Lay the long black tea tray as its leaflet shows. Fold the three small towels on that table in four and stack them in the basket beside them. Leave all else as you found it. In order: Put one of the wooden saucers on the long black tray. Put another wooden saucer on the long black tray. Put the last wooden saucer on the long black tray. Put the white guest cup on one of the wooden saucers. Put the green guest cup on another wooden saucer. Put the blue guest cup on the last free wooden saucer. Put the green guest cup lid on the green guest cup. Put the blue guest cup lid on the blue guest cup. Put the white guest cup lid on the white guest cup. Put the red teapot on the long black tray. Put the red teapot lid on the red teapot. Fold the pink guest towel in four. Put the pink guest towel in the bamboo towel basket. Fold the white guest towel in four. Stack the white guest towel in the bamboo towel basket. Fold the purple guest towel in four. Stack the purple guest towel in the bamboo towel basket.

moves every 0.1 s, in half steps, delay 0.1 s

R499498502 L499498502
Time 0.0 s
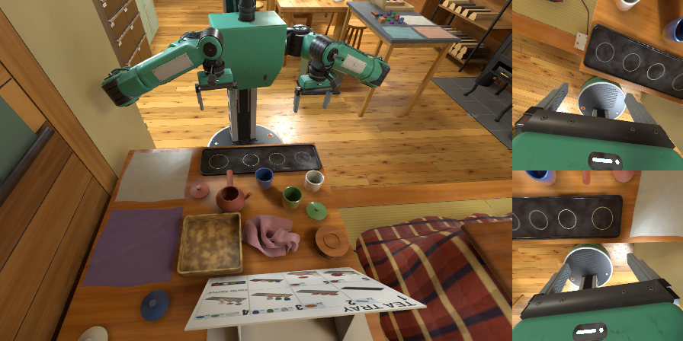C550 R468627433500600500403500477110e385611438 L555629437500600499403500477110e626614483

R499494502 L499494502
R501480503e503484499 L499480502e500484500
R501464503e503466499 L501464503e500466500
R501452503e503458499 L500452504e498458499
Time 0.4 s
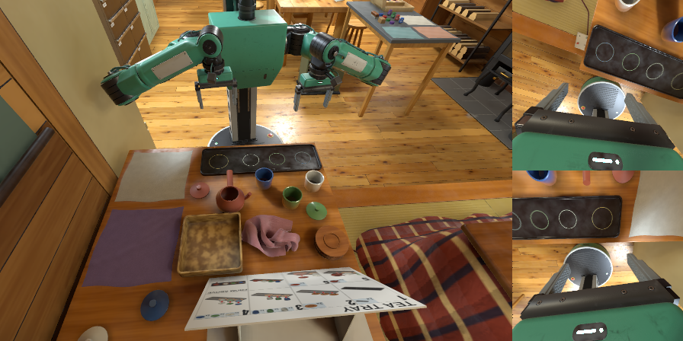C550 R468623433500600500403500477110e385607438 L555625437500600499403500477110e626610483

R499448502e504458497 L501448503e497458496
R499454502e503460499 L500454500e498458499
R501460503e500462500 L499460502e498462499
R501456503e501458498 L499456502e498458499
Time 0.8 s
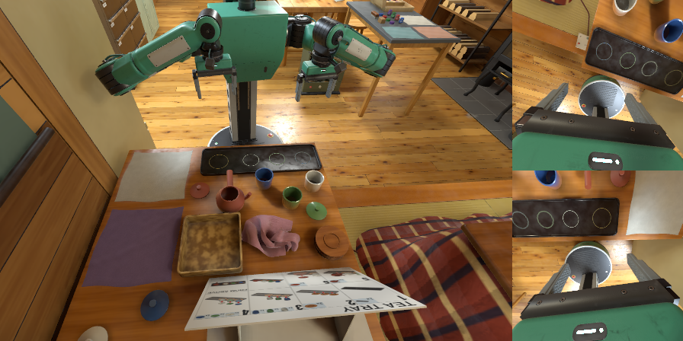C550 R468613433500600500403500477110e385597438 L555615437500600499403500477110e625601482

R501458503e500458500 L501458503e500460500
R499472502e497470501 L501472503e503470504
R499488502
L499498502
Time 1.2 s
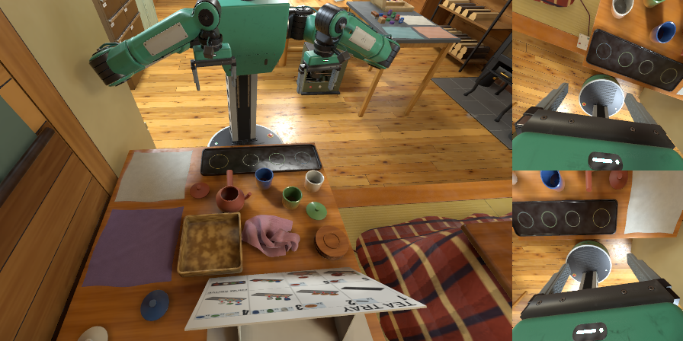C550 R468606433500600500403500477110e385590438 L555609437500600499403500477110e626594483

hold
hold
hold
B501501498
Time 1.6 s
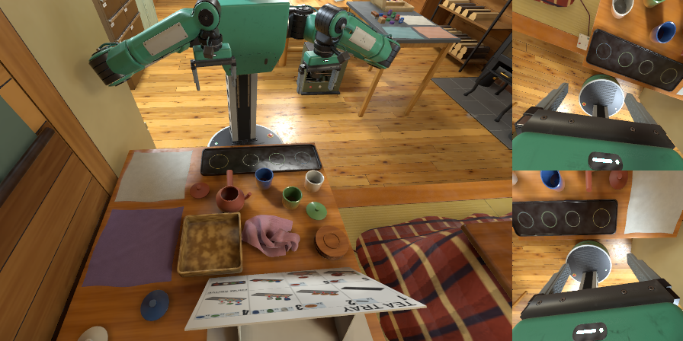C550 R468607433500600500403500477110e385591438 L555609437500600499403500477110e626594483

B505506489
B511515474
B518524459
B524531447
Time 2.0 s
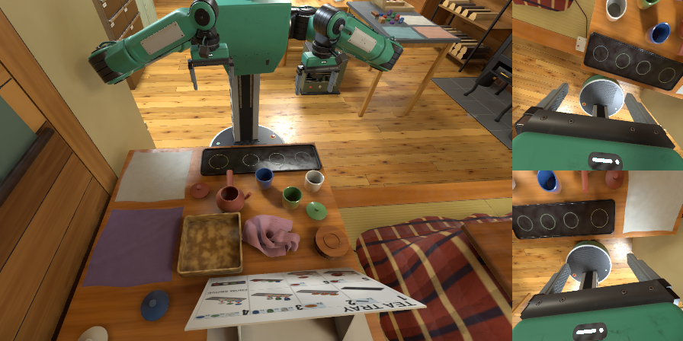C550 R465607433500600500401500485110e383591443 L553609430500600499401500485110e627594470

B528536438
B530539432
B531538432
B529536435
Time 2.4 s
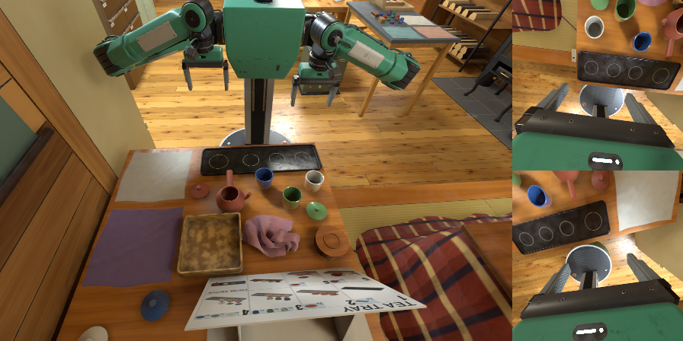C550 R460607430500600500400500504110e381591456 L546609410500600499400500504110e625594435

B525532443
B520526455
B514518469
B506509485
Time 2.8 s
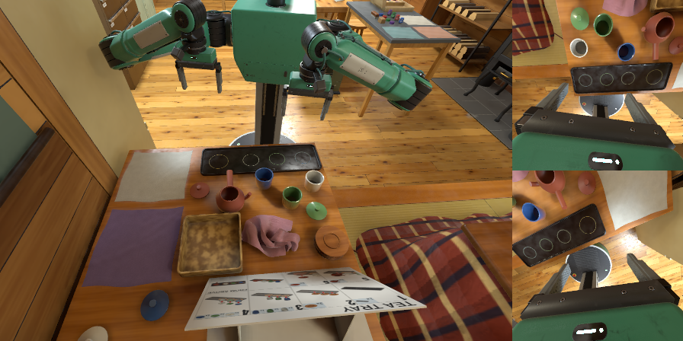C550 R456607429500600500402500518110e381591466 L538609397500600500402500518110e620594411

hold
hold
hold
hold
